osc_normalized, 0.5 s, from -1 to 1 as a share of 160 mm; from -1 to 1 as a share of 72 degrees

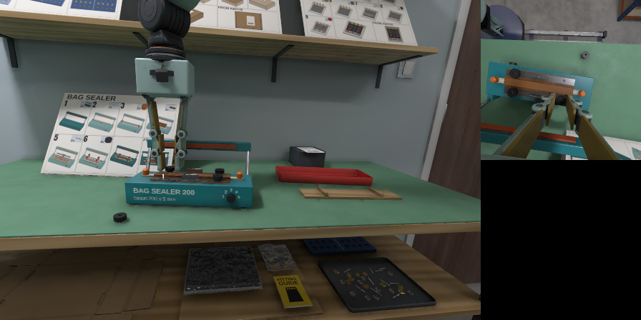R 642 -486 95, 0 0 -100, 99 -11 0, 31. Base. Camera 540 101 237, -14 -96 -23, -99 13 4

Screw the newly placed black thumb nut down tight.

[0.000, 0.000, 0.000, 0.000, 0.000, -0.029, 0.82, 0.000, 0.000, 0.000]
